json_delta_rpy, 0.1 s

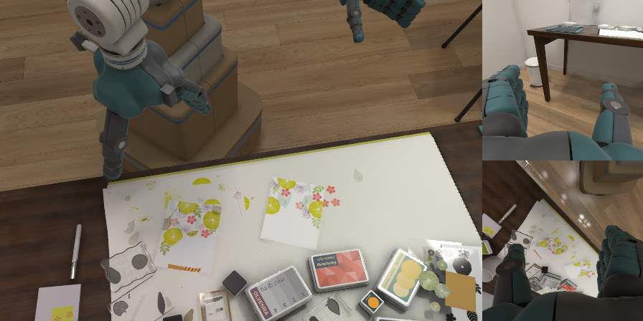R 413 -446 964, 0 1 -100, 1 100 1, 156, tips 0 -96 181, 43 93 184, 14 93 184, -14 93 184, -43 93 184. L 559 295 716, 89 -40 -22, -40 -92 4, 156, tips 0 97 180, 43 -93 183, 14 -93 183, -14 -93 183, -43 -93 183. Camera 801 -721 1610, -30 41 -86, 82 58 0

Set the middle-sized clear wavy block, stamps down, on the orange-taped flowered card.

{"right": {"position": {"x": 4.5, "y": 4.1, "z": -1.6}, "rotation": {"roll": 2.2, "pitch": -1.6, "yaw": -3.1}}}
